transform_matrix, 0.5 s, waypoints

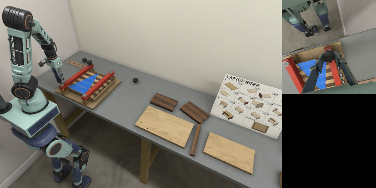R 307 105 146, 0 0 -100, 1 100 0, 42. Base. Camera -329 -909 991, 64 34 -68, 49 -87 2
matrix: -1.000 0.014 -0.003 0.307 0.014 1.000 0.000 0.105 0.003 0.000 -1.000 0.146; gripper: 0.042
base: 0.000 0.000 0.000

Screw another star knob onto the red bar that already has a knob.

matrix: -1.000 0.005 -0.003 0.307 0.005 1.000 0.000 0.104 0.003 0.000 -1.000 0.143; gripper: 0.032
